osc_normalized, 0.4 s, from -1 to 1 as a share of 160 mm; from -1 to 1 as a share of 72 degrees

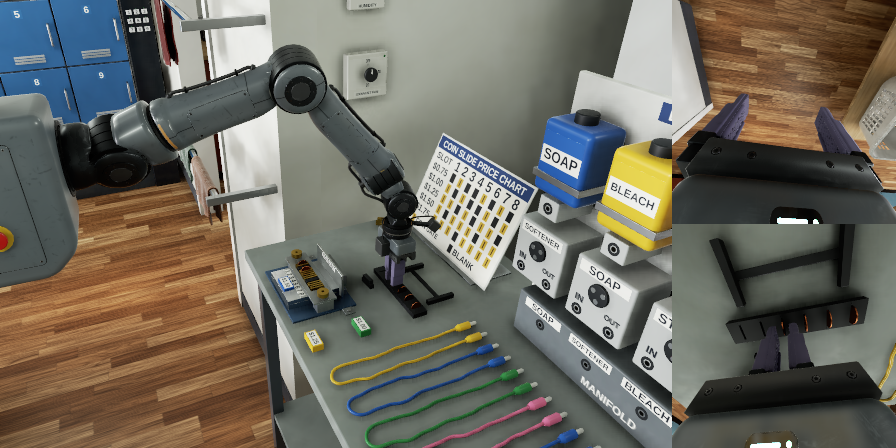R -15 -784 36, 0 0 -100, -100 -3 0, 16. L 579 59 33, 0 0 -100, 0 100 0, 94. Base. Camera -916 -289 786, 80 -31 -51, -37 -93 -1

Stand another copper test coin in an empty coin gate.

[0.000, 0.003, -0.035, -0.003, 0.001, 0.000, 0.82, 0.000, 0.000, 0.000, 0.000, 0.000, 0.000, -1.00, 0.000, 0.000, 0.000]
